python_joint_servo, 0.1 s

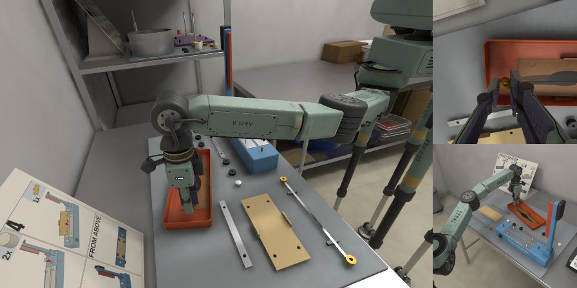R joints -49 100 86 44 86 100 3, 834 306 868, 0 1 -100, 2 -100 -1, 16. Torso joints 562. Base. Camera 749 674 1281, 2 -84 -55, -100 2 -6
arm.servo_j([-0.855, 1.752, 1.503, 0.770, 1.498, 1.750, 0.057])
arm.gripper.move(0.016)
torso.move(0.562)
base.move(0.000, 0.000, 0.000)

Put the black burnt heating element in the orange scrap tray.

arm.servo_j([-0.860, 1.735, 1.508, 0.787, 1.501, 1.734, 0.046])
arm.gripper.move(0.000)
